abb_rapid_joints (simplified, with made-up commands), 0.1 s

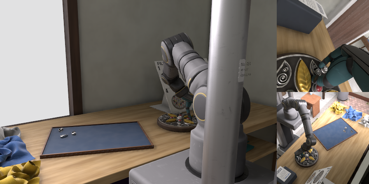R joints 14 56 -25 69 -18 71 115, 434 -333 37, -2 -4 -100, -74 -67 4, 13, tips 13 21 105, 13 57 106, 5 37 60. Torso joints 505. Base. Camera -282 471 373, 80 -56 -21, -57 -82 0
MoveAbsJ [13.7,55.9,-25.4,68.8,-17.5,70.9,115.0], v10, fine, tool0;
g_MoveTo 12.9;
Set_thumb [12.5,21.3,104.7];
Set_index [13.2,56.7,105.6];
Set_middle [5.4,36.9,59.8];
Set_torso [504.6];
Set_base [0.0,0.0,0.0];

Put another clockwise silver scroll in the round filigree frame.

MoveAbsJ [13.7,55.8,-25.4,68.8,-17.5,71.0,115.0], v10, fine, tool0;
g_MoveTo 13.8;
Set_thumb [12.4,20.1,104.7];
Set_index [12.2,57.8,105.4];
Set_middle [5.4,36.9,61.5];
Set_base [0.2,-0.1,0.0];
